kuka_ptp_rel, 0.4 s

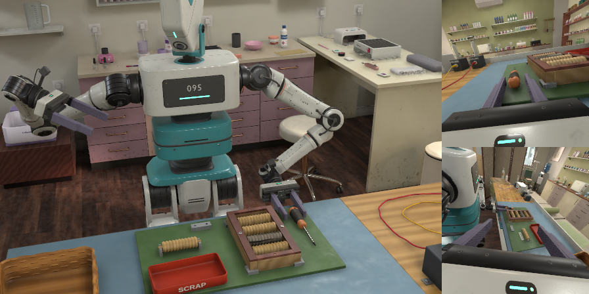R joints -39 57 79 121 -37 93 -49, 265 -317 353, 32 86 -40, 94 -32 7, 128. L joints 20 60 -96 117 -73 -84 -57, 397 265 26, 100 2 -5, 2 -100 0, 52. Torso joints 377. Base. Camera 1748 -248 927, -89 18 -42, 21 98 -3

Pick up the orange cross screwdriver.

L: PTP_REL {A1 0.72, A2 -0.17, A3 0.67, A4 -0.50, A5 0.92, A6 1.05, A7 0.05}
